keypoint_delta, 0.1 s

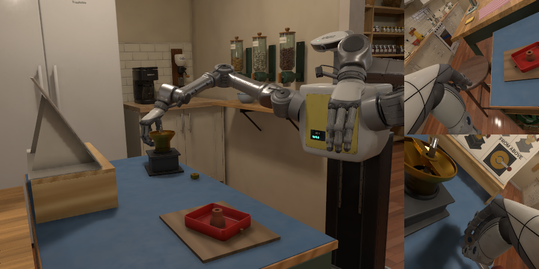R -227 304 1481, 0 100 1, -76 0 -65, 16, tips 16 34 134, 26 68 135, 7 65 135, -11 47 60. L 319 179 812, 0 100 0, 49 0 87, 104, tips 9 10 133, 25 -112 135, 6 -113 135, -11 -113 131. Base. Camera 390, -1 18 98, 100 4 0

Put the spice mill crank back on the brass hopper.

R510455479484501493507500512t502521493i498486495m500493497r500500500 L500500500501500499501500499 B500500500
